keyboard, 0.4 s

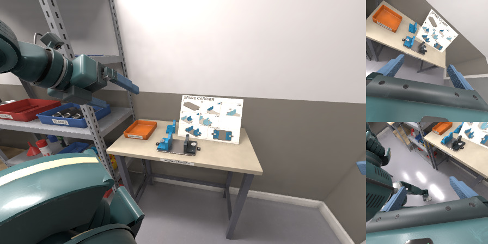R 279 166 115, -67 60 42, 61 13 78, 110. L -178 110 349, 39 58 72, 90 -40 -17, 110. Base. Head 44 28. Camera 551, 0 47 88, 100 0 0

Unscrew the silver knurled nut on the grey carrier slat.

B 16 8 1.6
